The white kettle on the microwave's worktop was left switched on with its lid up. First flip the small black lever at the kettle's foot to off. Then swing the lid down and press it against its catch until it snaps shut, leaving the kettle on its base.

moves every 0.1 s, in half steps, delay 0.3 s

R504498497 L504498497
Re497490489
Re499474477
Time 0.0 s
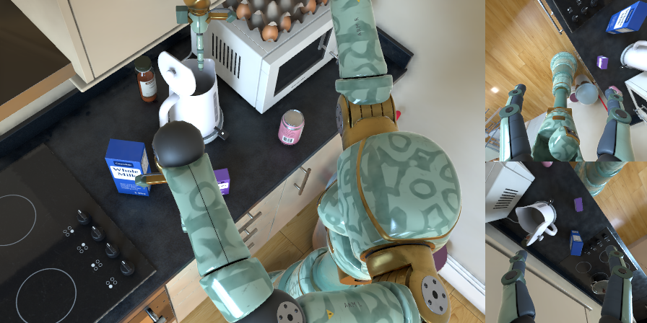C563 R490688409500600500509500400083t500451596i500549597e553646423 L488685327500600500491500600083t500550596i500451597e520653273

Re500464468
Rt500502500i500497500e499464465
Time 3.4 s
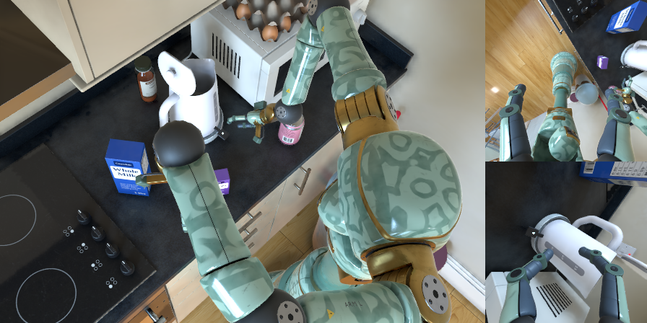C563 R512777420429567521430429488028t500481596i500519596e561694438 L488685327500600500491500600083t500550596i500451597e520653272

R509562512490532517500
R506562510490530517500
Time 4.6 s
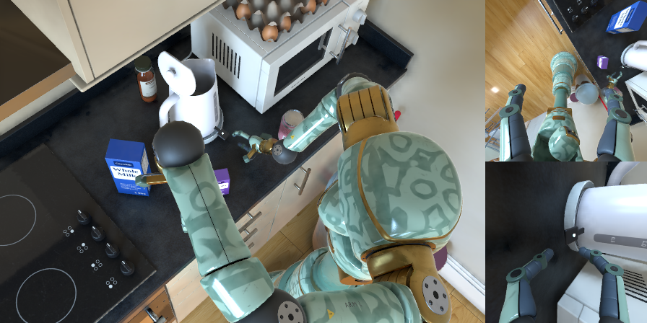C563 R515806426430553548457415530028t500481596i500519596e581733420 L488685327500600500491500600083t500550596i500451597e519653273

hold
hold
R504496497
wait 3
R496502503
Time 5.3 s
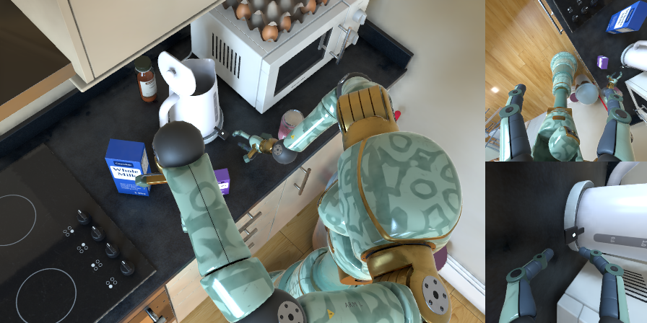C563 R515806426430553548456415530028t500481596i500519596e581733420 L488685327500600500491500600083t500550596i500451597e519653273

R486508508
R475516516498502499500
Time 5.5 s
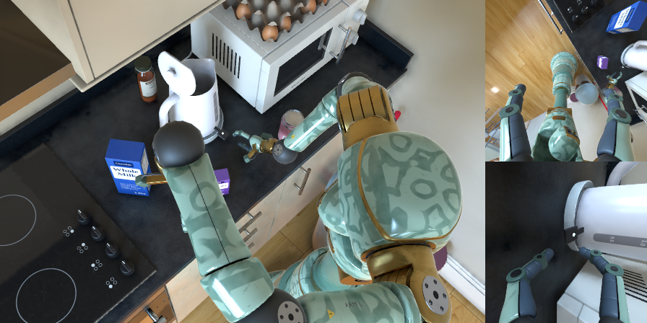C563 R515806426430553548457415530028t500481596i500519596e581733420 L488685327500600500491500600083t500550596i500451597e519653273

R468518521
R470514520
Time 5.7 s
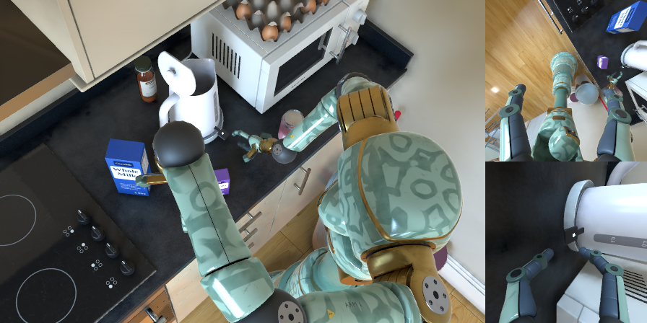C563 R513807427430553548457415530028t500481596i500519596e580734419 L488685327500600500491500600083t500550596i500451597e519653273

R478510515t500505500i500495500
R482504511
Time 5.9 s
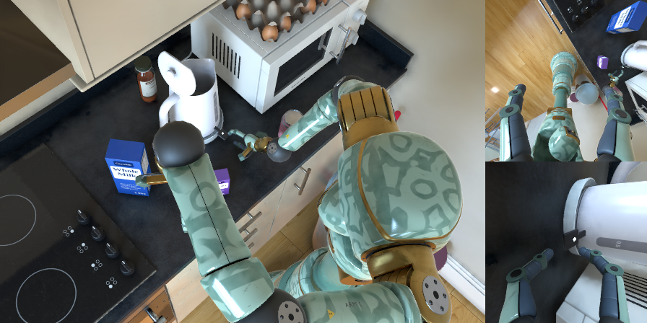C563 R509809430431553548456415531028t500481596i500519596e577736418 L488685327500600500491500600083t500550596i500451597e519653273

R486502508t500505500
R493500505t500505500i500495500
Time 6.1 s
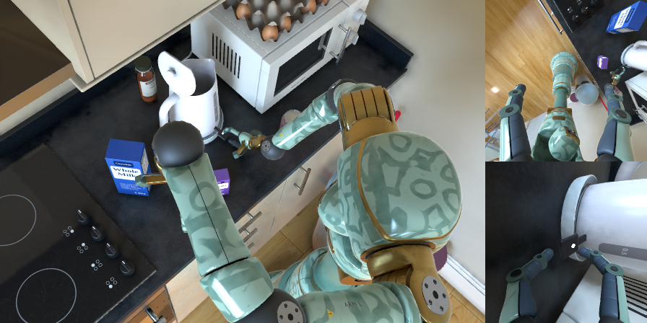C563 R506810432431553548456415531026t500482596i500518597e575737417 L488685327500600500491500600083t500550596i500451597e519653273

Rt500505500i500496500
Rt500505500i500496500
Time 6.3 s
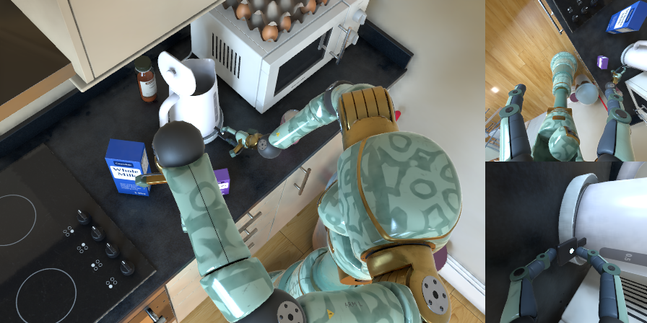C563 R505811433431553548456415531019t500485596i500515597e573738416 L488685327500600500491500600083t500550596i500451597e519653273

Rt500506498i500491497
Rt500516492i500476487
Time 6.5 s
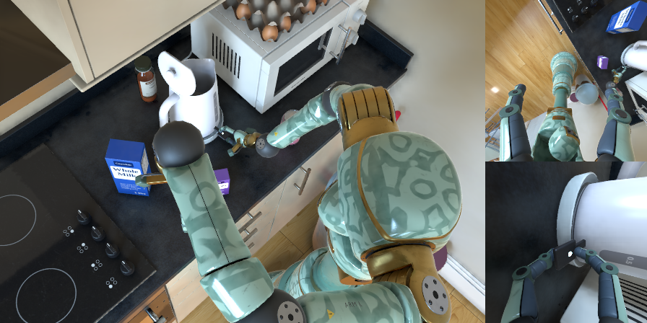C563 R504811433431553548456416531015t500488597i500513597e573738416 L488685327500600500491500600083t500550596i500451597e520653273

R502496501499500497500t500524484i500466474
R503494499492500489500t500523484i500465471e492482518
R503492499487500479500t500519487i500465470
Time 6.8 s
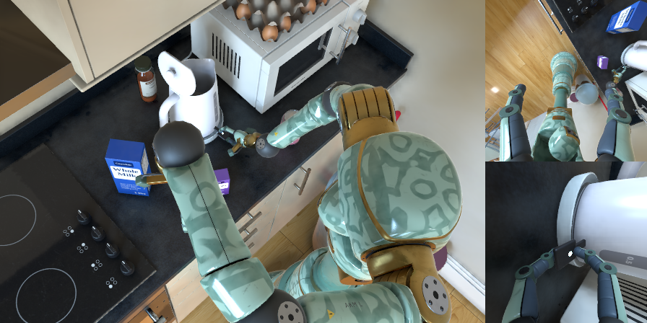C563 R504811433431553548456415531013t500489596i500513597e573738416 L488685327500600500491500600083t500550596i500451597e519653273

R503494499481500473500t500514491i500465472
R503496499481500473500i500465473
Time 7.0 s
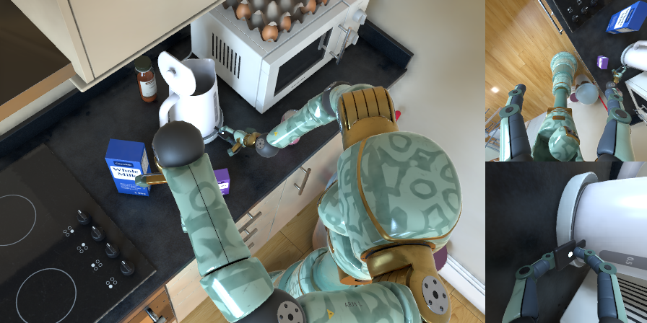C563 R504810433432555548455416531007t500495593i500513596e572736418 L488685327500600500491500600083t500550596i500451597e519653273

R503496499489500482500t500516490
R504498497495500493500 L504498497
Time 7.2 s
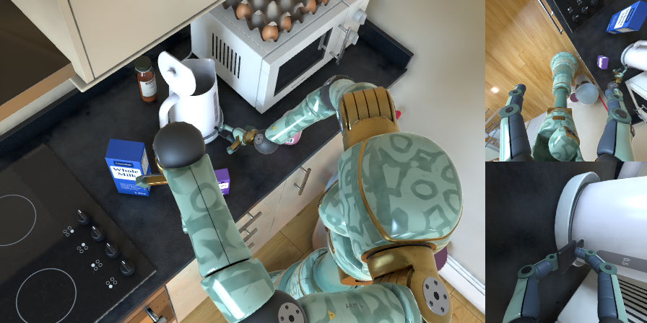C563 R504809433436563545448422536006t500496593i500513596e571733422 L489685326500600500491500600083t500550596i500451597e519653273

hold
hold
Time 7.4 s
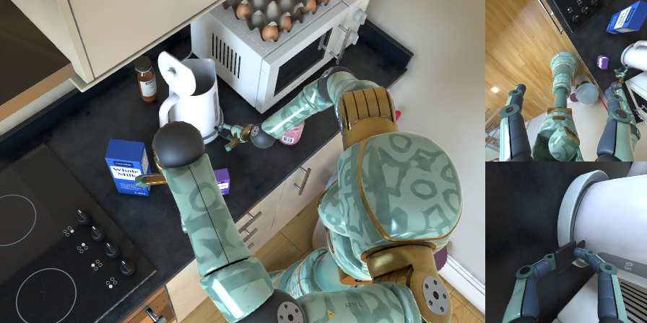C563 R504809433442570541442429540008t500493594i500512596e569730424 L488685327500600500491500600083t500550596i500451597e519653273

R504498497t500510495i500479490
R504496497t500500499i500499500
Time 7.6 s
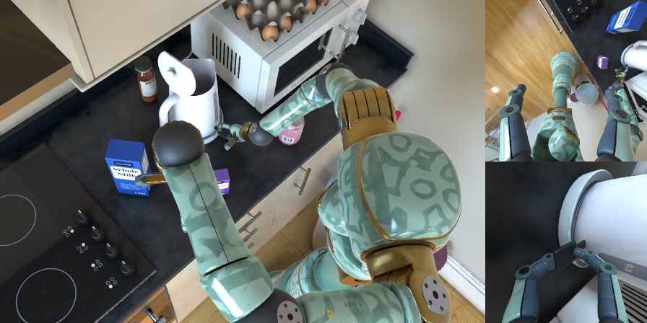C563 R504809433442571540442430541009t500493594i500512596e569730424 L488685327500600500491500600083t500550596i500451597e519653273

Rt500498500i500502500
R504494497t500497500i500504500
Rt500493501i500507501
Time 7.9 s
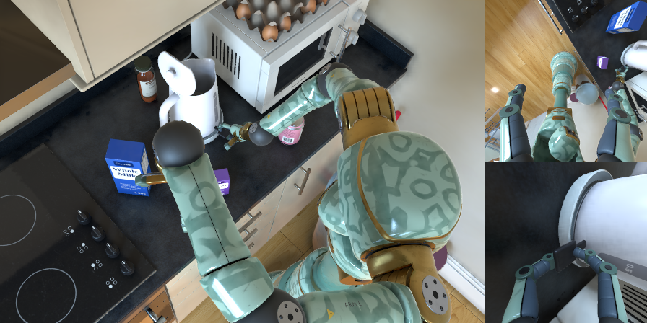C563 R504809433443571540442430541010t500492594i500512596e569730424 L488685327500600500491500600083t500550596i500451597e519653273

R503494499t500491501i500508501
Rt500491501i500504501
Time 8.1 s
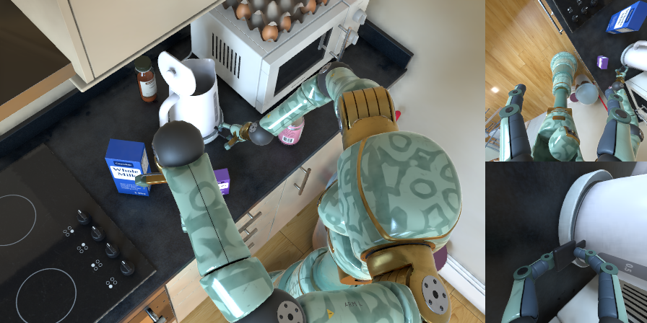C563 R504809433443572540441430541013t500489595i500514596e569730424 L488685327500600500491500600083t500550596i500451597e519653273

R505498496t500496501
R511496492
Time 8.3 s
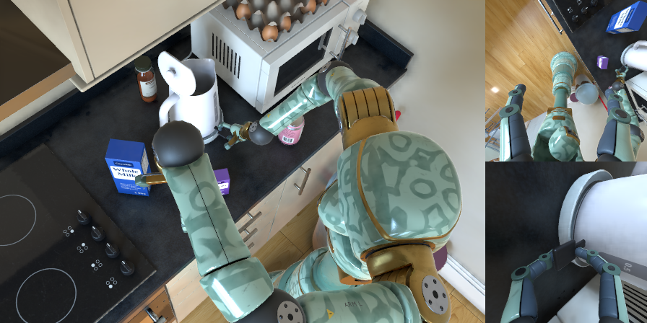C563 R504809433443572540441431541021t500485595i500517596e569729425 L488685327500600500491500600083t500550596i500451597e520653273

R516494488
R519490486
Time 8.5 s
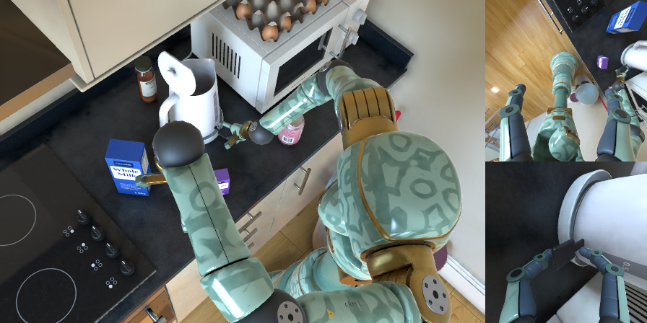C563 R504808433443572540441431541030t500480596i500520597e569729425 L488685327500600500491500600083t500550596i500451597e520653273

R522484485
R518472487
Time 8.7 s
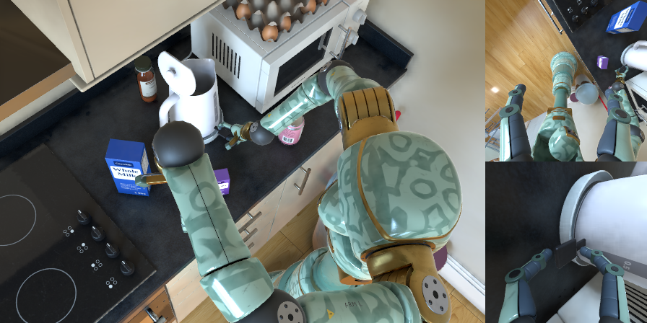C563 R506808432443572540441431541030t500479596i500520597e570729425 L488685327500600500491500600083t500550596i500451597e519653273

R512456491
R504434493500502500500
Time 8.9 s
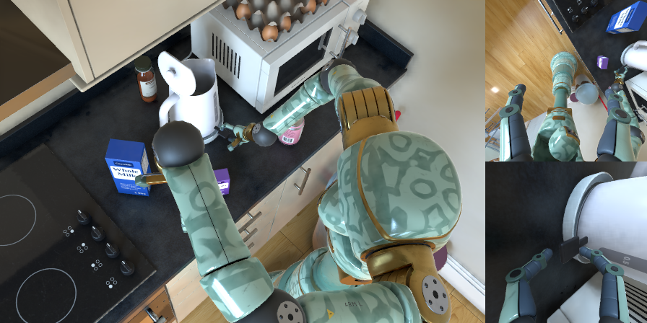C563 R508807431443572540441431541030t500480596i500520597e572727426 L488685327500600500491500600083t500550596i500451597e519653273

R495416493498504499500t500505500i500495500e479430538
R479408488e464426535
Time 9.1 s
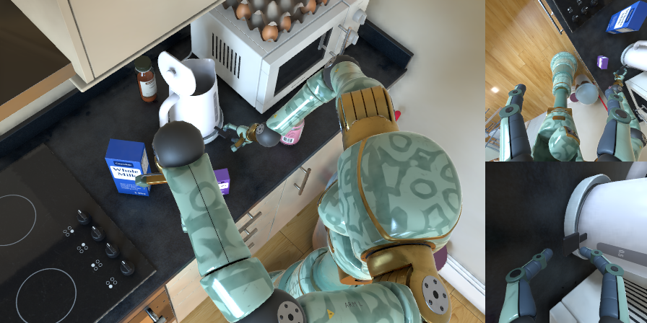C563 R509803430443572540441431541030t500480596i500520597e572723429 L488685327500600500491500600083t500550596i500451597e519653273

R467406486501502498500t500505500i500495500
R461406483501504498500t500505500i500495500
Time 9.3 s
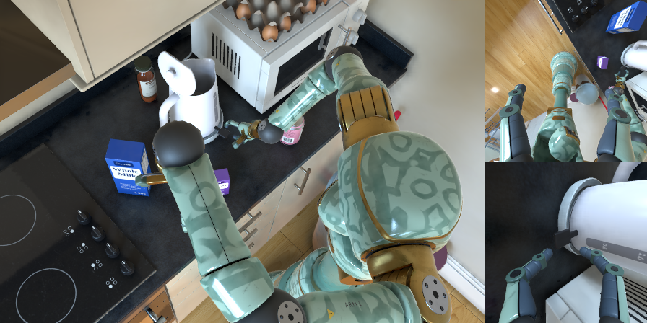C563 R509796429444572540441431542029t500480596i500520597e570716433 L488685327500600500491500600083t500550596i500451597e519653273

R460406482t500505500i500495500
R460406482498502499500t500505500i500494500
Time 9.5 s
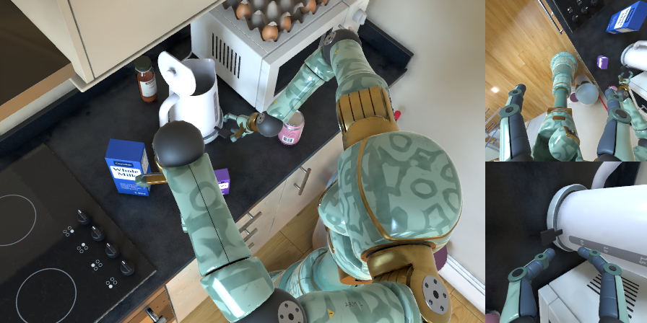C563 R506786428445573540441432543022t500484596i500516597e566708436 L488685327500600500491500600083t500550596i500451597e519653273

R459406484498502499500t500505500i500494500
R459408484498504499500t500505500i500494500
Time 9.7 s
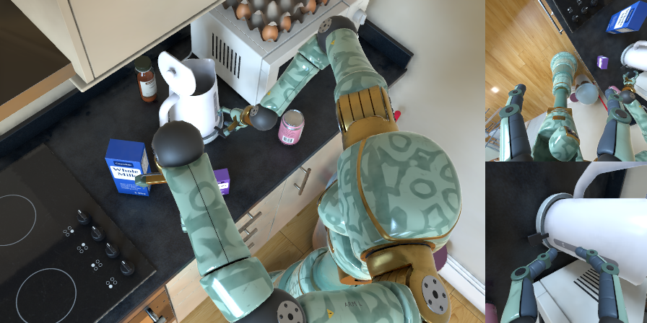C563 R501775426446573541441432544016t500487596i500514597e562701438 L488685327500600500491500600083t500550596i500451597e520653273

R458408486t500505500i500494500
R453412494500502500500t500505500i500494500
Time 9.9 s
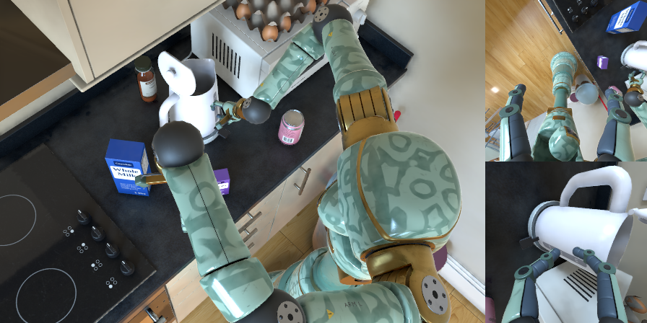C563 R496765424446574541441433545010t500490596i500510597e558694438 L488685327500600500491500600083t500550596i500451597e520653273

R447420505500502500500t500502499i500497499
R446438518t500509496i500487493
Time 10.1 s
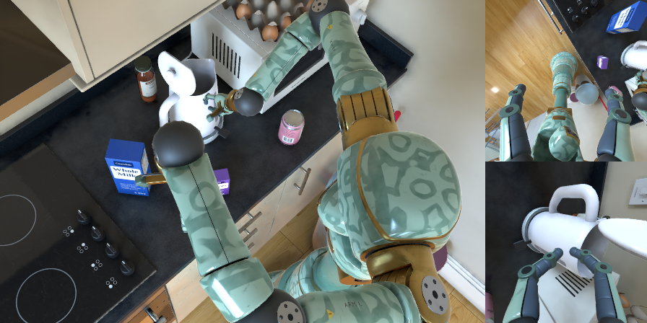C563 R491755423447574541442433546004t500493597i500507597e557689438 L488685327500600500491500600083t500550596i500451597e520653273

R453458527t500518489i500475482
R467476523t500519487i500473479
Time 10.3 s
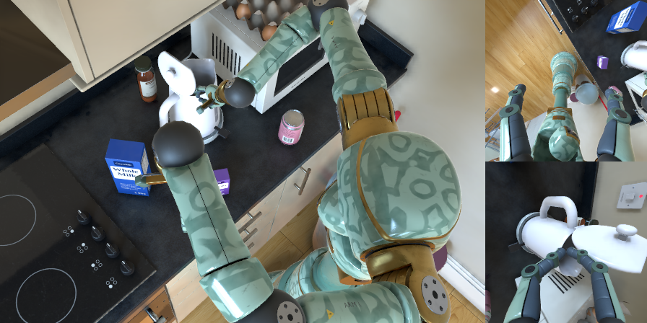C563 R485746423448574542442433546000t500495597i500505598e557693438 L488685327500600500491500600083t500550596i500451597e520653273

R481488514t500511494i500483490
R494494506t500502499i500495498
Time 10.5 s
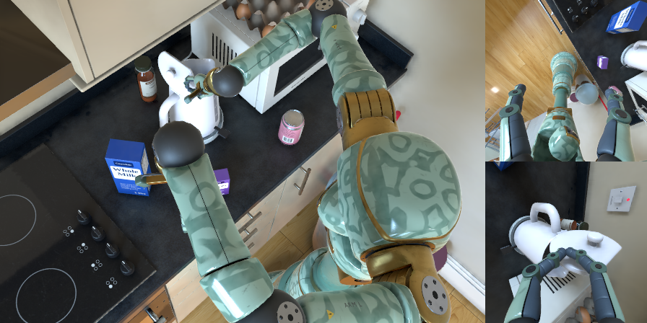C563 R479740425448574542442433547000t500497596i500503596e556699437 L488685327500600500491500600083t500550596i500451597e520653273

Rt500501499
hold
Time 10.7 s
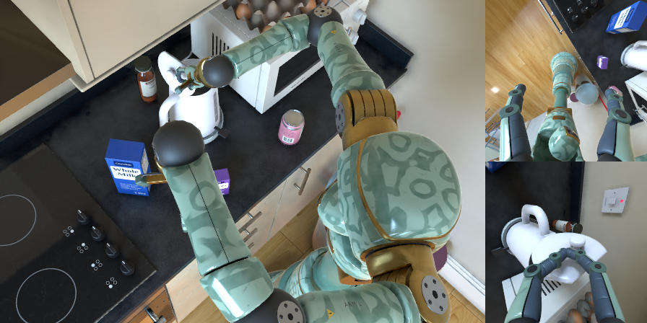C563 R476738428448575542442433547000t500498595i500503596e555702436 L488685327500600500491500600083t500550596i500451597e520653273

Ri500495497
Rt500503498
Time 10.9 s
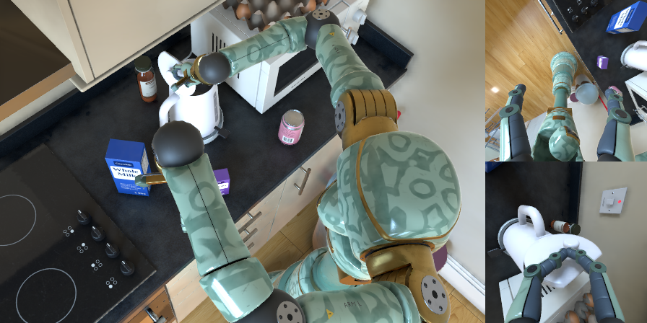C563 R475738428448574542442433547000t500497596i500504597e555702436 L488685327500600500491500600083t500550596i500451597e520653272

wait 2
R505498498
hold
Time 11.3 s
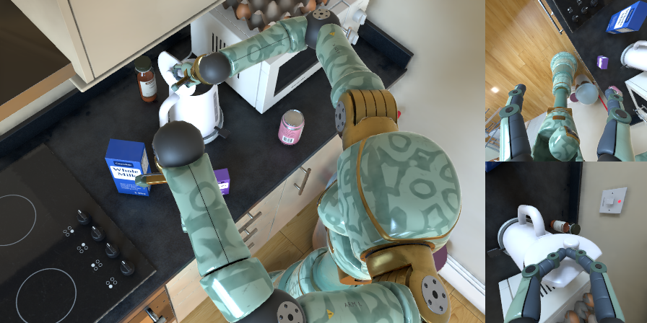C563 R475738428448574542442433546000t500496595i500503596e555702436 L488685327500600500491500600083t500550596i500451597e520653273

hold
hold
R511500509
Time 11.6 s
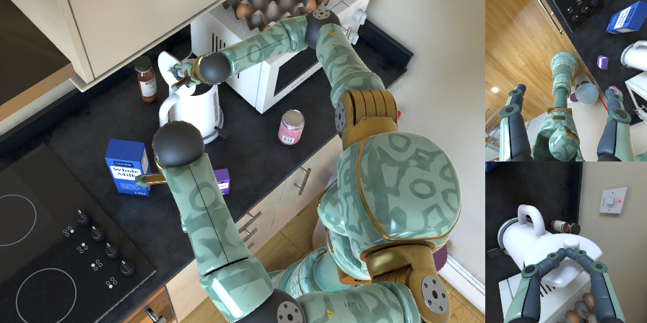C563 R475738428448574542442433546000t500496595i500503596e555701436 L488685327500600500491500600083t500550596i500451597e520653273

R519502520
R528504527e496384507
R534506533t500502499e486362497
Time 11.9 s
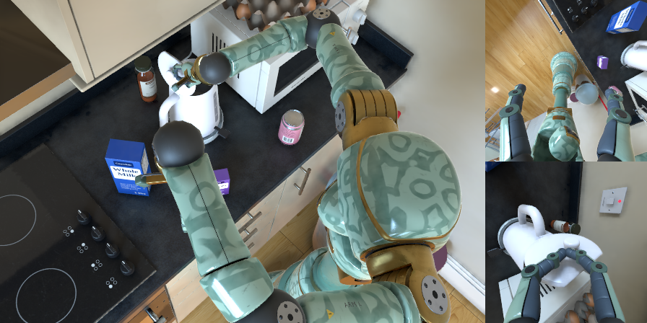C563 R475738429448574542442433546000t500496595i500503596e556699437 L488685327500600500491500600083t500550596i500451597e520653273

R538510539e492402489
R539516540
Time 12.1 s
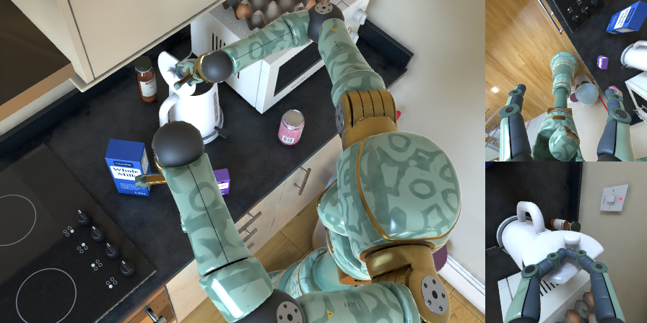C563 R477739431448574542442433546000t500496595i500503596e556687438 L488685327500600500491500600083t500550596i500451597e520653273

R541530546
R542546548
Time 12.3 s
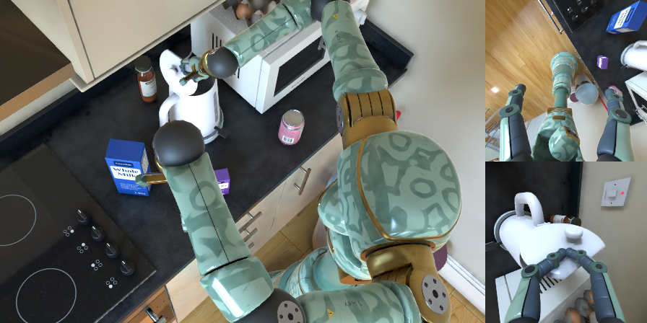C563 R481740435448574542442433546000t500496595i500503596e555675437 L488684327500600500491500600083t500550596i500451597e520653272

R538556542
R531558531
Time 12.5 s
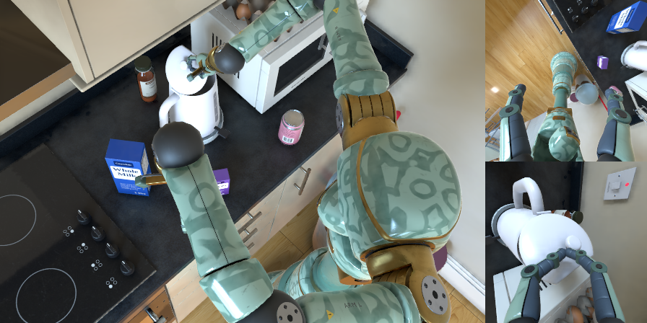C563 R485742440448574542442433546000t500495595i500503596e556672436 L488685327500600500491500600083t500550596i500451597e520653273

R522548519
R514534508
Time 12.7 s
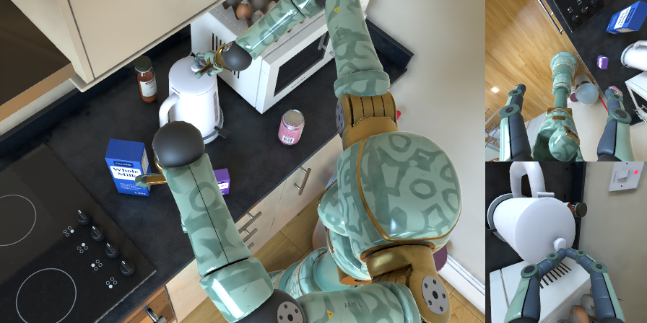C563 R489748446448574542442433547000t500495595i500503596e557674437 L488685327500600500491500600083t500550596i500451597e520653273

R508526502
R504522500
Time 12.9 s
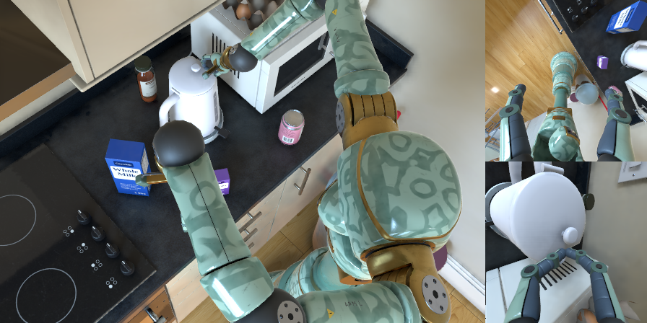C563 R492755449448574542442433547000t500495595i500503596e558677438 L488685327500600500491500600083t500550596i500451597e520653272

R504520497t500502499
R504518497i500495498
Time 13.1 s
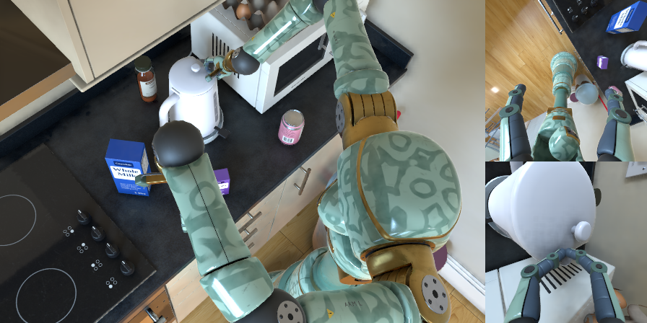C563 R493758450448574542442433546000t500495595i500503596e558680438 L488685327500600500491500600083t500550596i500451597e520653272

R503514499t500502499i500487493
Rt500499501i500486494
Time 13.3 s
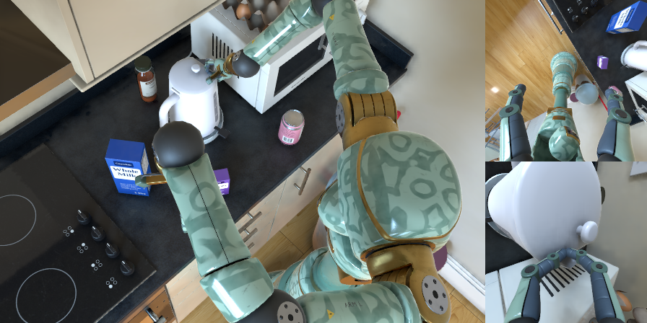C563 R493760450448574542442433546000t500499594i500505597e558682438 L489685327500600500491500600083t500550596i500451597e520653272

Ri500486495
Rt500499502
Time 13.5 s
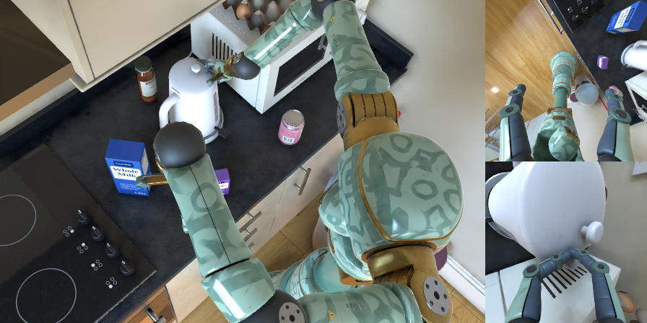C563 R493761450447574542442433546000t500502591i500507597e558683438 L489684326500600500491500600083t500550596i500451597e519653273

hold
R503498499
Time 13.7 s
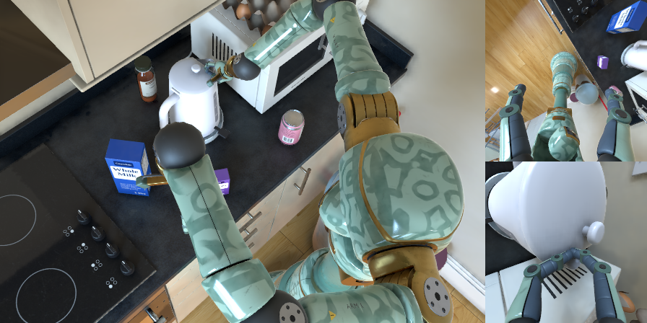C563 R493761450447574542442433546000t500502591i500508597e558683438 L489685326500600500491500600083t500550596i500451597e519653273

R506486497t500499501i500485494
R516466488t500500501
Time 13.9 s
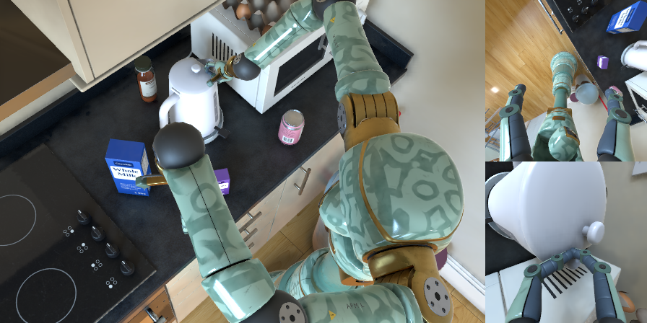C563 R493761450447574542442433546000t500503592i500508597e558683438 L489685326500600500491500600083t500550596i500451597e519653273

R532448475t500503499i500486493
R557450456t500498501i500494497
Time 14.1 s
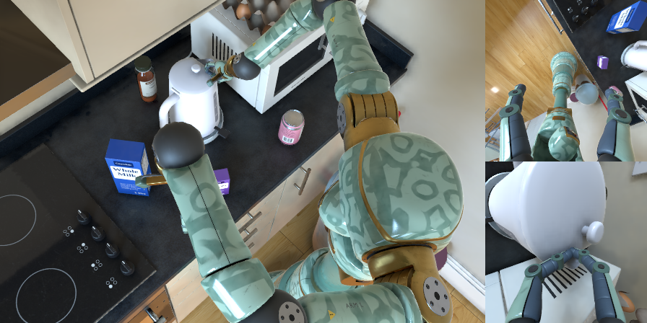C563 R493761450448574542442433546000t500500594i500505597e558681438 L488685327500600500491500600083t500550596i500451597e519653273

R573462442t500487502i500507499
R572472441t500480502i500517500
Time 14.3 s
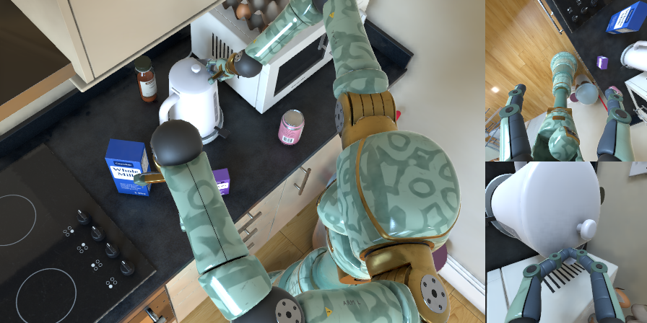C563 R496755448448574542442433547000t500499595i500505597e558674437 L488685327500600500491500600083t500550596i500451597e520653273

R563478448t500483501i500517500
R546484464t500490500
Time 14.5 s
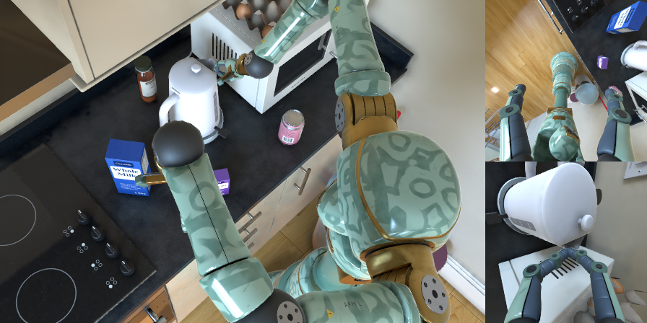C563 R504751441448574542442433546000t500495595i500505597e560667436 L488684326500600500491500600083t500550596i500451597e520653272

R529490477i500506500
R516496488
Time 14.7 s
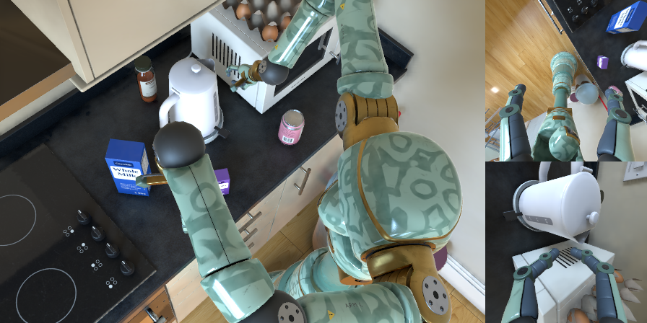C563 R511749436448574542442433546024t500481597i500516597e562663435 L488685327500600500491500600083t500550596i500451597e520653273

R507498495
hold
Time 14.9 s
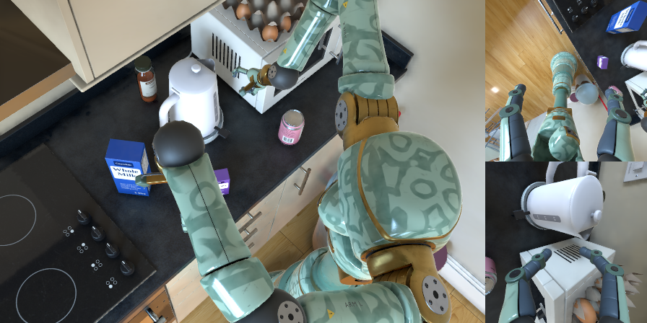C563 R514748433448574542442433547032t500478597i500521597e563662434 L488685327500600500491500600083t500550596i500451597e519653273

hold
hold
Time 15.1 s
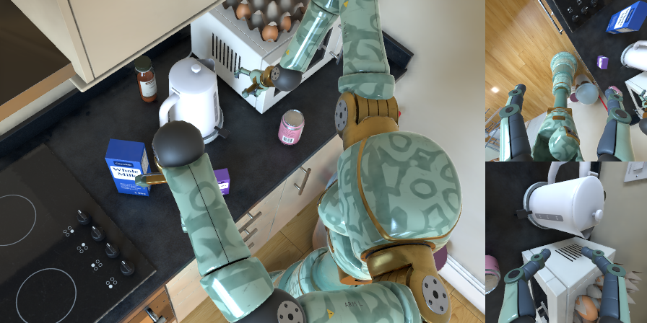C563 R514748433448574542442433546034t500477597i500522597e563662434 L488685327500600500491500600083t500550596i500451597e519653273

hold
hold
R502500497
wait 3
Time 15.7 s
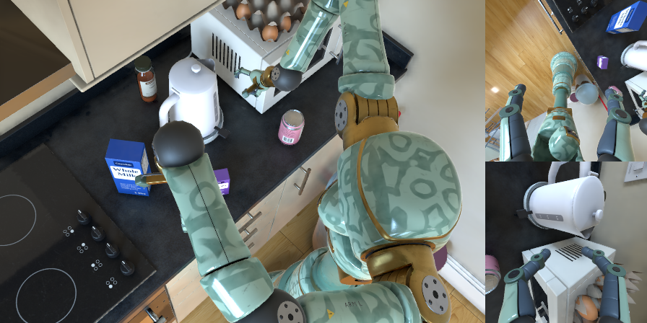C563 R514748433448574542442433546034t500477597i500522597e563662434 L488685327500600500491500600083t500550596i500451597e520653273

hold
hold
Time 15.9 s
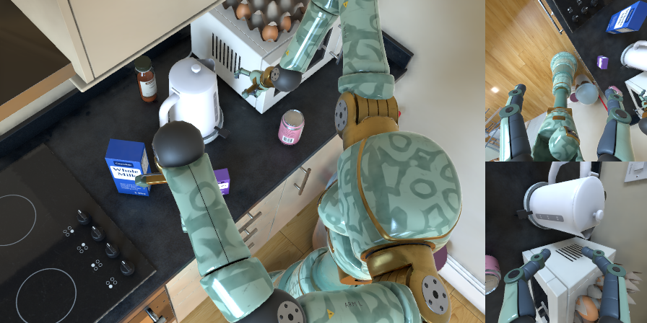C563 R514748433448574542442433546034t500477597i500522597e563662434 L488685327500600500491500600083t500550596i500451597e520653273

hold
hold
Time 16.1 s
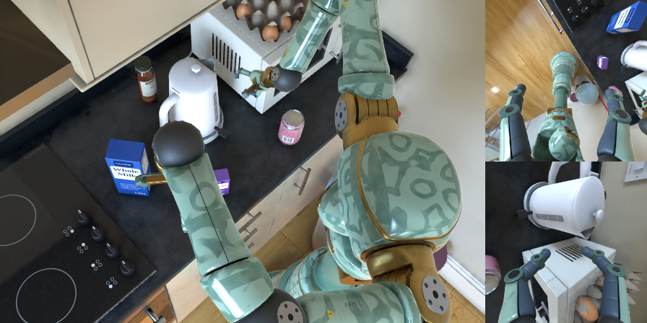C563 R514748433448574542442433546034t500477597i500522597e563662434 L488685327500600500491500600083t500550596i500451597e520653273

hold
hold
